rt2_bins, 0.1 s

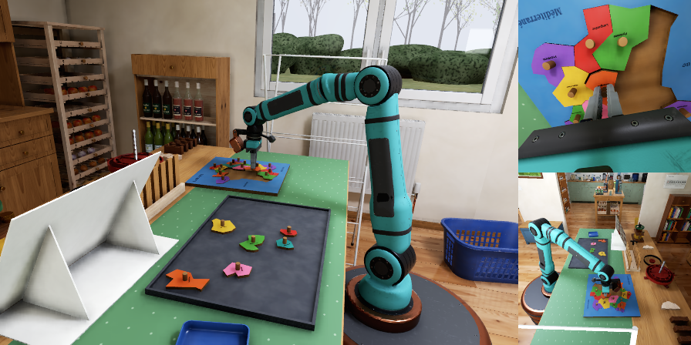R 620 -347 42, 0 0 -100, 3 100 0, 10. Camera 349 1089 527, 16 -93 -33, -98 -18 4

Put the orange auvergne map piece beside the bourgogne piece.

0 128 128 126 128 128 128 254
